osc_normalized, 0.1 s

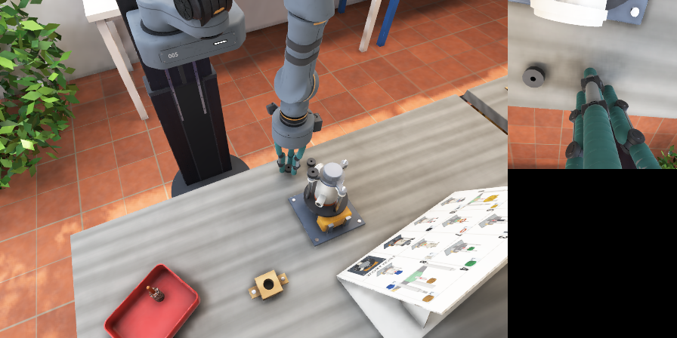R 450 179 869, 0 0 -100, 79 -61 0, 23. Base. Camera 894 -88 1581, -55 20 -81, 39 92 -4

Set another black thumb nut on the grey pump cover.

[0.011, 0.000, 0.146, 0.000, 0.000, 0.000, 0.77, 0.000, 0.000, 0.000]
